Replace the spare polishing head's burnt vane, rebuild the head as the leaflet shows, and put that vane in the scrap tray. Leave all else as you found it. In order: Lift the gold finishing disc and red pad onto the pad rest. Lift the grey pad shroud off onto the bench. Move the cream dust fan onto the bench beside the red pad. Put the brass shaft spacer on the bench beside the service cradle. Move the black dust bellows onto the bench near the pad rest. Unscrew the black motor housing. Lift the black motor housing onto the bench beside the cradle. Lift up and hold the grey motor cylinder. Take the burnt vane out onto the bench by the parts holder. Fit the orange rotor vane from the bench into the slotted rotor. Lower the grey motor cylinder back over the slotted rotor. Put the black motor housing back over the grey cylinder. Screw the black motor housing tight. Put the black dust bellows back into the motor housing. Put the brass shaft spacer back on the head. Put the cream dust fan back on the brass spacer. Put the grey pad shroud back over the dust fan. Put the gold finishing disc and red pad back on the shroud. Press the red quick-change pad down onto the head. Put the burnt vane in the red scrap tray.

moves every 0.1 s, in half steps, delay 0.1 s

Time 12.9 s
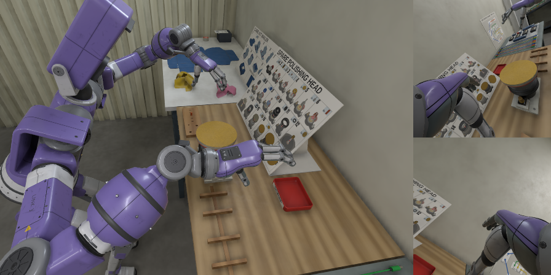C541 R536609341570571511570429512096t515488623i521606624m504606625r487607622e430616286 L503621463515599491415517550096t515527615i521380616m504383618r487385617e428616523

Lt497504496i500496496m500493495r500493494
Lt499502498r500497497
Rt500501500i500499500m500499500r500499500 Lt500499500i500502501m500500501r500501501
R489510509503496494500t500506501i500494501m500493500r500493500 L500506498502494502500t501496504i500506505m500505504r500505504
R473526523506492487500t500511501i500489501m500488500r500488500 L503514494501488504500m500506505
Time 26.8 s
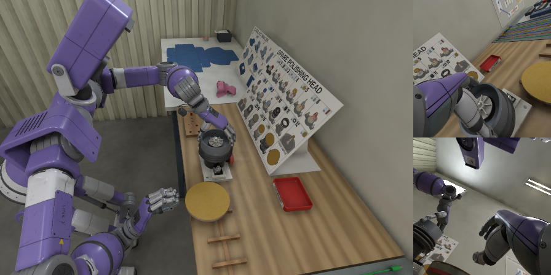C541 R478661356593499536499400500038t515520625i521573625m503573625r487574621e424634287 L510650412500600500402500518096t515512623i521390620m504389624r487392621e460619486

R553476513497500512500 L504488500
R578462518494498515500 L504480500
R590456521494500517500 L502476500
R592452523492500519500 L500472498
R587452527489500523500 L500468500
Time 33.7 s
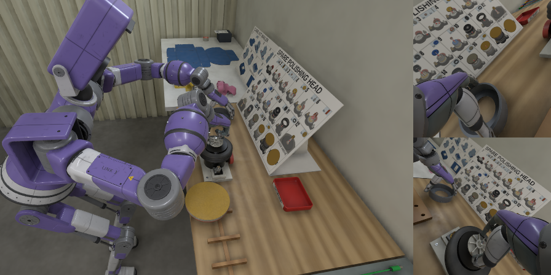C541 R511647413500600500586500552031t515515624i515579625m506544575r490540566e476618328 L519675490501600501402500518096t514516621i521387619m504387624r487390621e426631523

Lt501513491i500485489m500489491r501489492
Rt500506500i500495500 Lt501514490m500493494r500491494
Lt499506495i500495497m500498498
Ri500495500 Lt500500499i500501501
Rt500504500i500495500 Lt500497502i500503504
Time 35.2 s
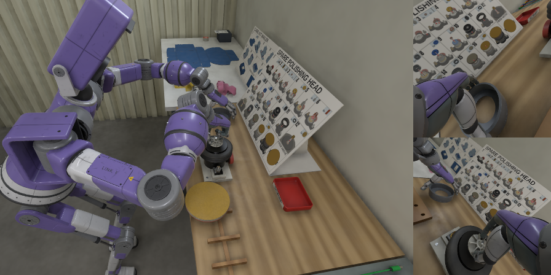C541 R511648414500600500586500552020t515523624i515572626m506544571r490540563e476618328 L519675490500600501402500518096t515527614i521379615m504378616r487378613e426631523

Rt500505499i500494498m500500497r500500497 L500448500
Ri501494499m500500497r500501498 L500450500
L500462500
L500478500
L500490498
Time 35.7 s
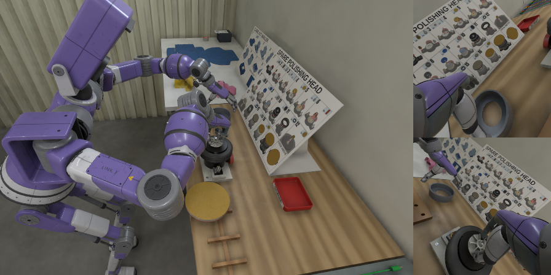C541 R511648414500600500586500552021t515522624i515572625m506544567r490541559e476618328 L519665490501600501402500518096t515527614i521380615m504378616r487378613e426627523

hold
L500500500
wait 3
R500486500
R500472500
R500460500
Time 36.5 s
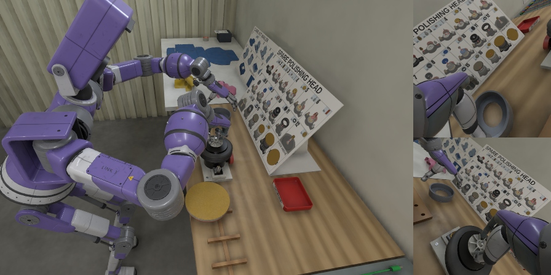C541 R511647414500600500586500552021t515522624i515572625m506544567r490541559e476617328 L519664490501600501402500518096t515527614i521380615m504378616r487378613e427626523

R500460500
R500470500
R500484500
hold
hold
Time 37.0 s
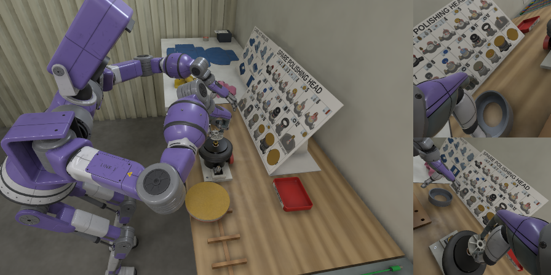C541 R511640414500600500586500552021t515522624i515572625m506544567r490541559e477614329 L519664490501600501402500518096t515527614i521380615m504378616r487378613e427626523

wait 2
Lt500497503i501504504m501502502r500508503
Lt501492506i502509507m501507505r500541504
Lt501488507i502515509m502512508r502574479
Lt500488506i501512506m502513507r503569455
Lm501509505r505538456
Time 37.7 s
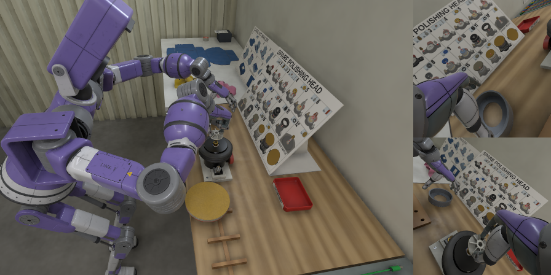C541 R511639414500600500586500552021t515522624i515572625m506544567r490541559e477613330 L519664490501600501402500518096t516521620i523387621m505385621r485422615e427626523

Lr502509472
hold
Lr500500495
R507496491 L499494488t500494502i500510502m500506500
R519492474e492492483 L496486463t500489502i500515502m500511500
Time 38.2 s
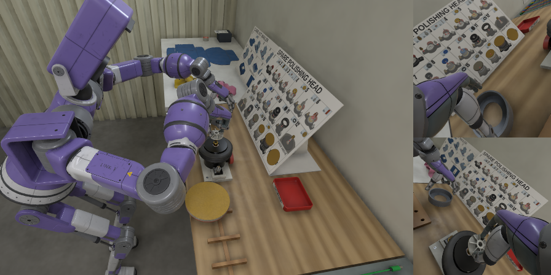C541 R511639414500600500586500552021t515522624i515572625m506544567r490541559e477613330 L519664490501600501402500518096t515513623i523394624m506394625r490460567e427626523

R534502452e484498466 L494474435t500488501i500514501m500511500r500500499
R547526431 L493466412t500488500i501510500m500512500
R554550422498502500500 L490462400t500491500i501509500m500512500
R556564420t501506499i501493499 L491462394t500489500i500510500m500512500e546480471
R553570428t501507499i501492499 L491460396t500488500i500510500m500512500e549480466
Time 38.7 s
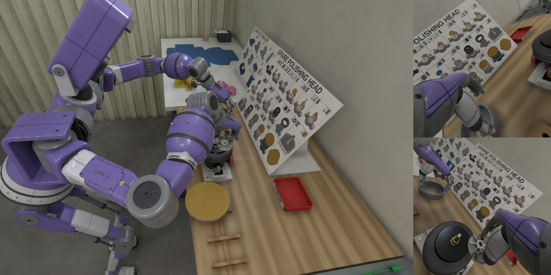C541 R520644401500600499586500551021t515522624i515572625m506544567r490541559e472616321 L517658473501600501402501518070t515497625i524413626m506410625r490460566e433625519

R549574431t501509498i501491498m500501499r500501499 L491462396t500490500i500510500m500512500e551482460
R546582437t501510498i501490498m500501498r500501498 L489462394t500490500i500505500m500511500
R539590442498500500500t501511498i501489498m500500497 L489464396t500491500i500506500m500505500
R532588456t500512497i501487497m500500497r500501498 L491462396t500500499i500504499
R520582472 L491464396498502502500t500496499i500506499m500504499r500500499
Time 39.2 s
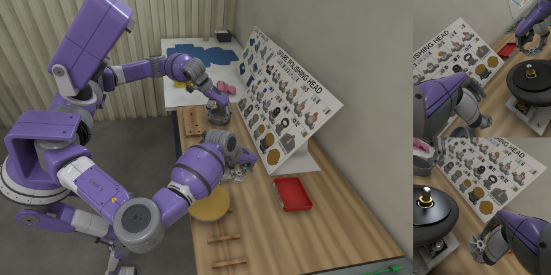C541 R533664383500600499586501551021t515522624i515571626m506545565r490542558e466624313 L514648446501600501402501518039t515481625i524426626m506427626r490460566e446620508

R510564485m500501499 L491468396t500501500i500501500m500501500r500501500e548472435
R503542494t501509498i502491498r500500499e496510498 L491470396t500495500i500502500m500502500r500500499
R500520500500500498500t501506499i501494499m500500501r500499500 L491476408t500499500i500498500m500499500r500500501
R500508500m500499502r500499501 L492488433t500498500i500499500
Rm500499503r500499502 L495496455
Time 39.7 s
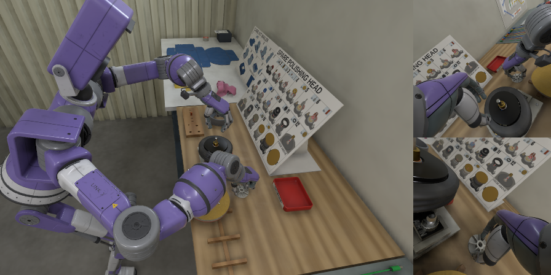C541 R535678379500600498586501551022t515521624i515571625m506545563r490543556e464629312 L512640420500600500402500519033t515478624i524430625m506429625r490460565e458614491

R500504500t501508499i501493499 L499500478
Rt501509499i501492499m500500501
Rt500510498i501491498m500501499r500500499 L500500498
Rt501511498i502490498m500501498r500501499
Rt501513498i502489498r500501498
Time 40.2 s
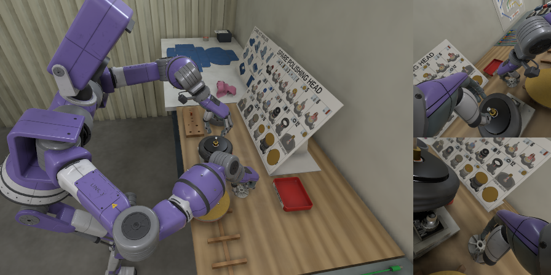C541 R535678380501600498586500551022t515521624i515571625m506545565r490542557e464629312 L511639414500600500402500519034t515477624i524429625m506429625r490460566e461613486

Ri502488497m500500498
Rt501511498i501490498m500499500r499500500 L500510500
Rt500504499i500497499m500499504r500498504 L502528500
Rt500497500i500505500m500498508r500497507 L502544498
Rt500494500i500507500m500499508r501499506 L502550498
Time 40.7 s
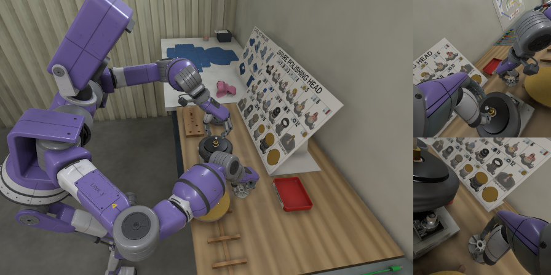C541 R535678380501600498586500551021t515521624i515571625m506544564r489542557e464629312 L511641414500600500402500519034t515477624i524429625m506429625r490460566e460615486

Rt500493500i500509500m500500506r500500506 L500544500500498500500
Rt501493500i500508500m500501504r500500504 L500532502
R498490500t501494500i500502500 L500520500
R498466500 L500510500
R500448500t500498500i500498500 Lt500495500i500505500m500505500
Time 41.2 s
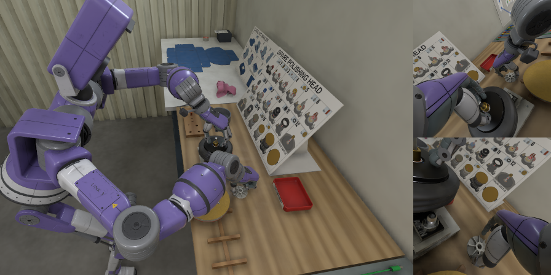C541 R535677379501600498586501551033t515514624i515580625m506544574r490540566e464629312 L511651413500600500402500518034t515477624i524429625m506428625r490460566e460620487

R500448500t500501500
R500462500t500502500 Li500506500
R500476500 Lt500496500i500506500m500505500
R500490502 Lt500496500i500506500
L500502500t500496500i500507499m500505500
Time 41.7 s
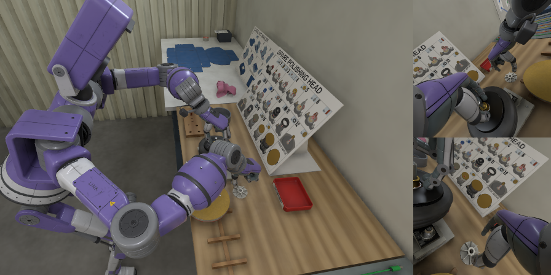C541 R535667379501600498586500551032t516514624i515578625m506544574r490540566e465626311 L511651413500600500402500518022t515472624i524434626m506435625r490460566e460621487

Lt500496500i499507499m500505500
Lt499496500i499507499m500505500
Lt500496500i500505500m500505500
Lt499500500i500499500m500502500
Lt500495498i499501499m500501499r500500499
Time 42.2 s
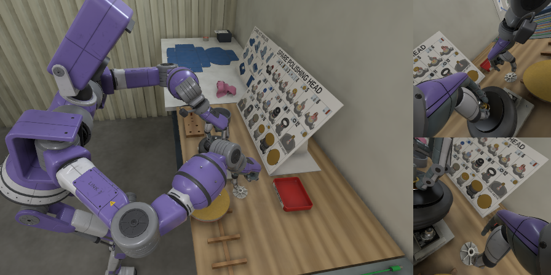C541 R535667380501600498586500551032t516515624i515578625m506544574r490540566e465626311 L511651413500600500402500518012t515468625i524442626m506441626r490460566e460621487

Lt500492497i499503498m500502498r500500497
hold
Lm500503499r500500497
Lr500500497
Lt501493499r500500497
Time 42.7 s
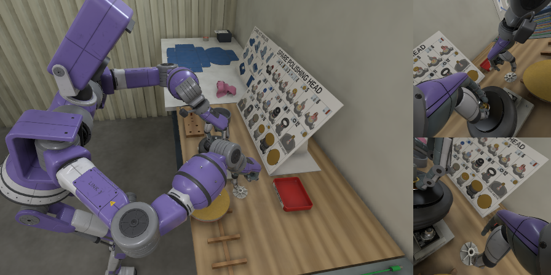C541 R535667380501600498586500551032t516515624i515578625m506544574r490540566e465626311 L511651413500600500402500518011t515467624i524442625m506441625r490460563e460621487

Lr500500497
hold
Lr500499498
L500496500
L500488500
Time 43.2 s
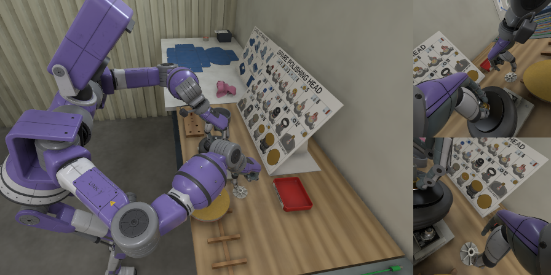C541 R535667380501600498586500551032t516515624i515578625m506544574r490540566e465626311 L511651414500600500402500518011t515467624i524441625m506441625r490459559e460621487

L500472500r500499499
L500458500
L500452500e502468496
L500458498e503470494
L500470500
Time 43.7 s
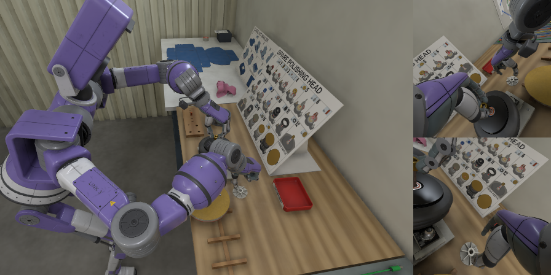C541 R535667380501600498586500551032t516515624i515578625m506544574r490540566e465625311 L511643414500600500402500518011t515467624i524441625m506441625r490458558e460616486

L500484500
hold
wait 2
Rt499499500i500503500m500500501
Rt499487501i500517498m499503512r500500506
Rt499470497i502530494m498526535r499509529
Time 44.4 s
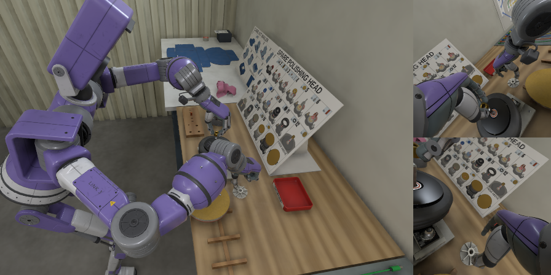C541 R535667380501600498586500551032t515515624i515579625m506544574r490540566e465625311 L511640414500600500402500518011t515467624i524441625m506441625r490458558e461614486

Rt500458488i505543485m498564538r497547548
Rt500462482i505532486m499579520r498575536
Rt500477484i504522487m500558501r499575511
Rm500527494
Rt500497496i501504497m500511495r500517493
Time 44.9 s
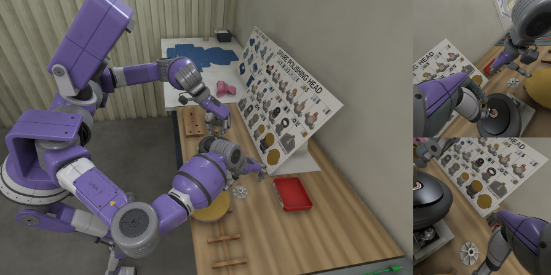C541 R535667380501600498586500551096t515466610i520626610m504620613r488608614e465625311 L511640413500600500402500518011t515467624i524441625m506441625r490458558e461614486

Rr500510494
R495492507t500501501i500499501m500501500r500505498 L495496507
R485480520t500504503i500497502m500497502 L485490524
R473464539t500501501i500499500m500499500 L470500545
R461452554t500503503i500498502m500499500 L458524563
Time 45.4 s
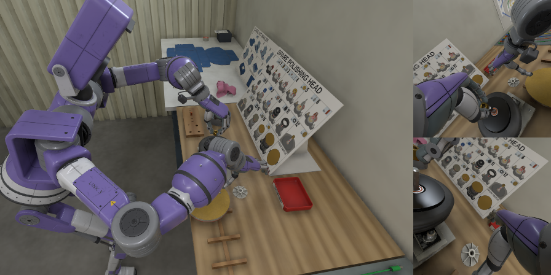C541 R534665381501600498586500551096t515465607i521629608m504628610r488629606e465625312 L510639415500600500402500518011t515467624i524441625m506441625r490458558e460614488

R456444563500502502500t500499500i500501500e521474525 L453550573
R453442567t500502501i500498501m500499501e523470527 L453564573
R451440569502502500500t500499499i500501500m500501500 L455572569502502502500
R451442567i500501500m500501500 L458576563e440536563
R453444567i500501500 L463580554e441534553
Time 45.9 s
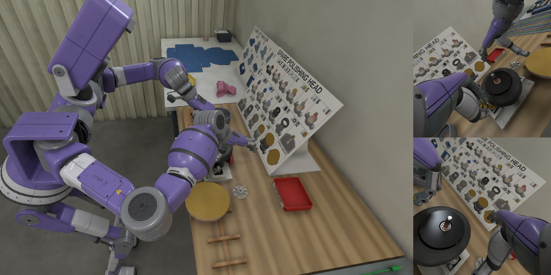C541 R523651397501600499587500550096t515467609i521627609m504628610r488629606e471619318 L499651433500600500402500518011t515467624i524441625m506441625r490458558e448622506

R453448569500500502500 L468588548e440538549
R458460559 L475586537
R468474544 L485576524
R480490528502500500500 L493556509
R490498513 L498538502
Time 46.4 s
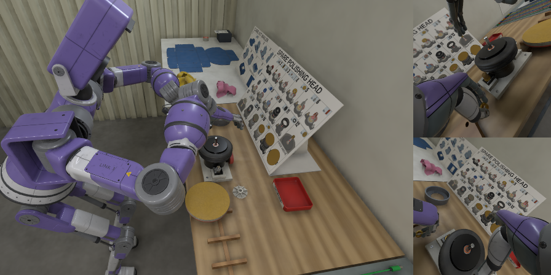C541 R512640413500600499587500550096t515466608i521628609m504628610r488629606e476613329 L492672444500600500402500519011t515467624i524441625m506441625r490458558e435632517

R495498505 L500520500
L502508500
L502504500
L500502500
hold
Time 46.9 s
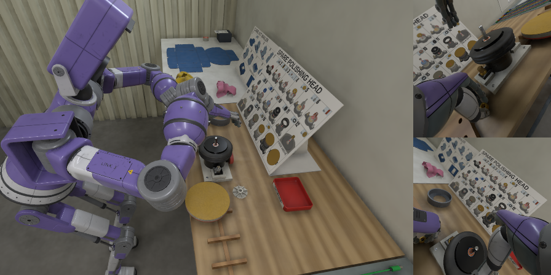C541 R511639415500600500587500549096t515466608i521628609m504628610r488629606e477613331 L491677444500600500402500519011t515467624i524441625m506441625r490458558e433635517

hold
hold
R500522500 Lt500497499i500502500m500502499
R500542500 Lt499500500i500501500m500501500
R500556500 Lt500501500i500499500m500499500
R500560500500502500500 Lt500501500i500498500m500498500
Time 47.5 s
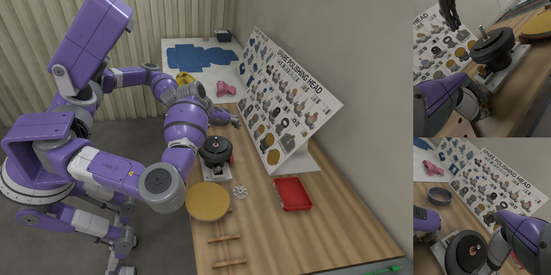C541 R511642415500600500587500550096t515466608i521628609m504628610r488629606e477615330 L491677444500600500402499519011t515467625i524441625m506441625r490458558e433635517

R500562500 Lt500502500i500497500m500497500
R500558500 L500496500t500503500i500497500m500497500
R500546500e497516496 L500482500t500508500i500491500m500491500r500501503
R500530500 L500468500t500508500i500491500m500491500r500501505
R500516500 L500462500r500501506
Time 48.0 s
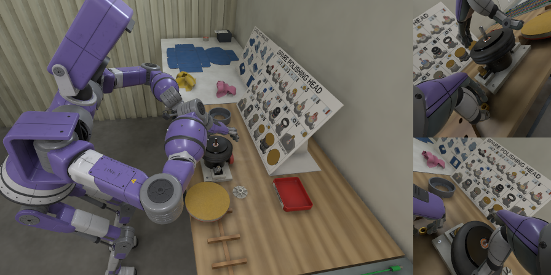C541 R511658415500600500587500549096t515466608i521628609m504628610r488629606e476622329 L491676444499600500402499519021t515472625i524436625m506436625r490458558e433634517

Rt500502502i500496503m500497502r500497502 L500466500r500501505
R500502500t500508507i500490508m500492507r500492507 L500478500
Rt500511509i500487510m500488510r500488509 L500488498
Rt500508507i500487509m500488509r500488509 Li500499500r500500501
Rt501498499i500495503m500487508r500488508
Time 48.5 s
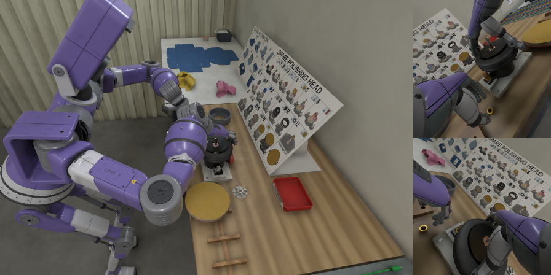C541 R510660415500600500587500549096t515470613i521620616m504622616r488622612e476623329 L491669444500600500402500519033t515478625i524429625m506429625r490460565e435631517

Rt500501500i500492504m500498500r500494504
Rt500516506i499486505m500496499r500497501
Rt500533512i499480506m500494499r500497501 L500500500
Rt501537512i499478506m500491501r500494502
Rt500536511i499474508m500487504
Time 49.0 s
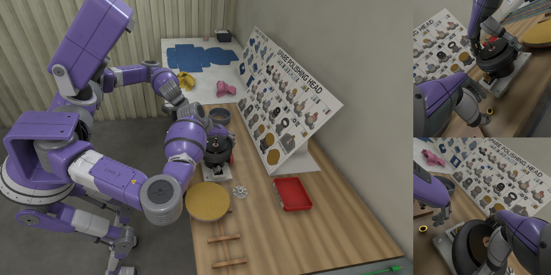C541 R511660415500600500587500549096t516474615i521615619m504615619r487613618e476623329 L491669444500600500402499519034t515478625i524429625m506429625r490460566e435631517

Rt500538509i499473508m500486504r501493502
hold
Rm501486503
hold
Rt498536509i499472508
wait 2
R500494500
R500480500t497537508
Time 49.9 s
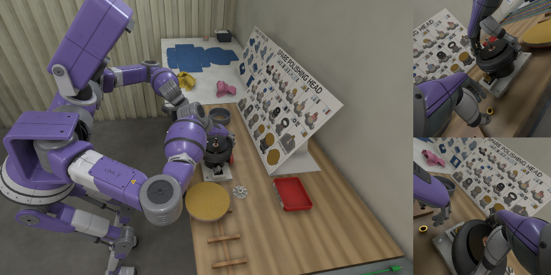C541 R511659415500600500587500549096t516476617i522615619m504614621r488612619e476623328 L491669444500600500402499519034t515478625i524429625m506429625r490460566e435631517

R500458500
R500442500
R500434500
R500434500
R500444500
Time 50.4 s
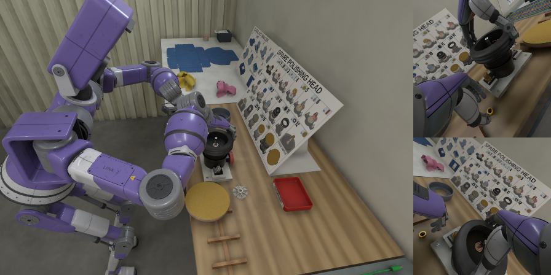C541 R511649415500600500587500549096t516477617i522616619m504615621r488613618e477618330 L491669444500600500402499519034t515478625i524429625m506429625r490460566e435631517

R500456500
R500472500
R500486500
R500496500t497535508i497472507m502486502r501493502
hold
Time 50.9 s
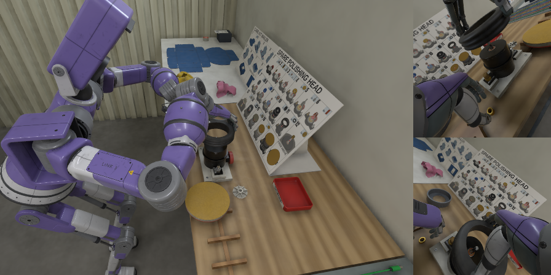C541 R511639415500600500587500549096t516477617i522616619m504615621r488613618e477613331 L491669444500600500402499519034t515478625i524429625m506429625r490460566e435631517

hold
hold
Lt500501500i500498501m500499500
Lt500508501i499490502m500494501r500501505
Lt500520501i498482502m500483502r499499524
Lt500529499i497473499m499472501r497474550
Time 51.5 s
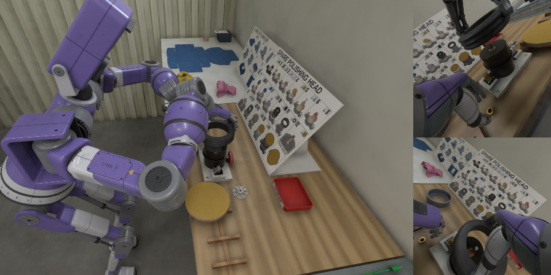C541 R511639415500600500587500549096t516477617i522615619m504615620r488612618e477613331 L491669444500600500402499519038t515480625i524425626m506427626r490460567e435631517

Rt496535508r502492502 Lt500526498i498476497m498472499r497446550
Lt500516497m498481498r498436529
Lr500462507
Lr501483498
Lr500493499
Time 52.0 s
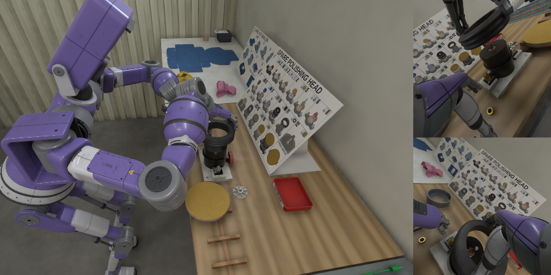C541 R511639415500600500587500549096t515477617i522615619m504615620r488612618e477613331 L491669444500600500402499519096t515511623i521395625m504395626r487405623e435631517

R505490491e497488494 L500486500500506500500r500494499
R515476476 L500462500500514500500e499474506
R528478451 L502434498500524500500e499462510
R541496427502500502500 L502414496500532500500e501454508
R551520410 L503402494500538500500e503452504
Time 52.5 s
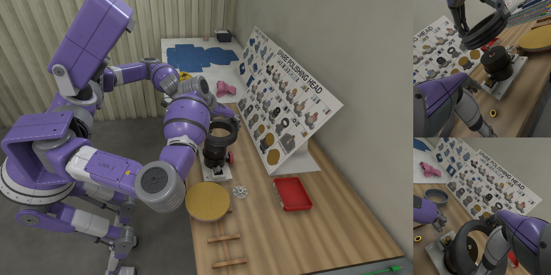C541 R514636410500600500587500549096t515477617i522615619m504615620r488612618e476611327 L491662444500600501404499528096t515512623i521395624m504394626r488393622e435627518

R556530406 L505398493500540500500e511452495
R554538406 L507396489500540500500e515452492
R554544408t497534508i497472507m502485503 L510398487500540500500e522458485
R551548410502500500500 L510398485500540500500
R551548412 L512400481500540502500
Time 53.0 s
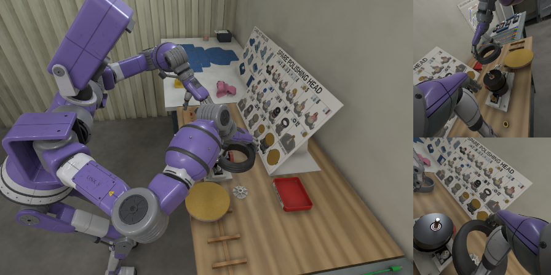C541 R527644386499600501587501549096t515477617i522615619m504615620r488612618e467617313 L493636442500600501419500559096t515512623i521395624m504394626r488393622e438615516

R551550410 L515400478498540502500
R551552412 L518400472498540500500
R549554415 L520406468500540500500
R549554415500500500500 L523410463500540500500
R549556415e493512495 L530420453500538500500
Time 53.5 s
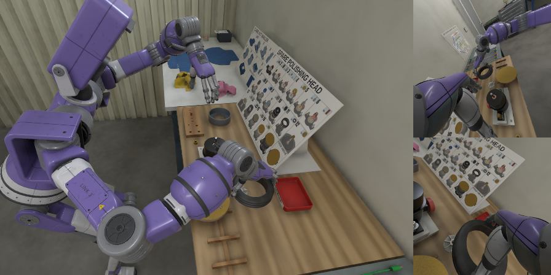C541 R540657364498600502587501549096t515477617i522615619m504615621r488612618e461622307 L497611436500600500445500584096t515512623i521395624m504394626r488393622e448604505

R548558417 L539432442500538498500
R544560425 L544466435500540498500
R533560442502500500500 L544518435500540500500
R521546464 L537562448500538500500e529520443
R510534485t497533508i496473507r501491503 L527586461500538500500
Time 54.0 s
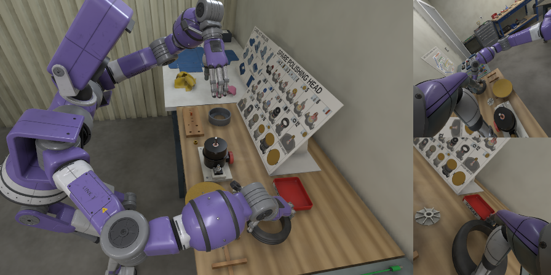C541 R551672344498600503587501549096t515477617i522615619m504615621r488612618e461627308 L506599421500600500478500598096t515512623i521395624m504394626r488393621e459595483

R502518498 L517596476500538498500
R500510502 L512602483500540498500
L509602489500540498500
L507602493500538500500
L502592496500534500500
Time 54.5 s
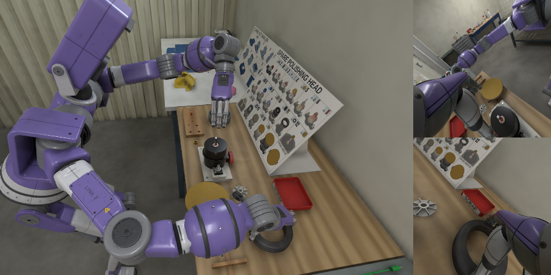C541 R552677342499600503587500549096t515476617i521615619m504615621r488612618e462629309 L511623414500600500513500599096t515512623i521395624m504394626r488393621e464607475

L502568498500526500500e503528490
L500542498500516500500
L500522498500508500500
L500508498500504500500
hold
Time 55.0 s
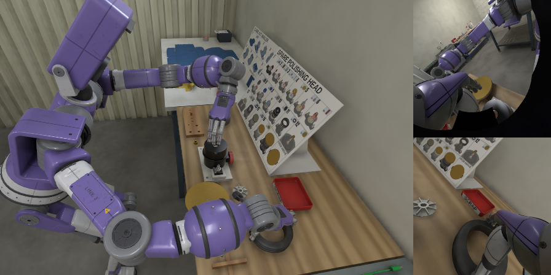C541 R552677342499600503587500549096t515476617i521615619m504615621r488612619e462629308 L511639414500600500533500594096t515512623i521395624m504394626r488393621e465615472

Rt497532508r502490503
hold
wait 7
Rt498529509i497478507m502488503r501492503 L502526502
R498504500t498509504i499492503m501496501r501497501 L502550502
Rt501500500i500501500m500501500r500501500 L502568500
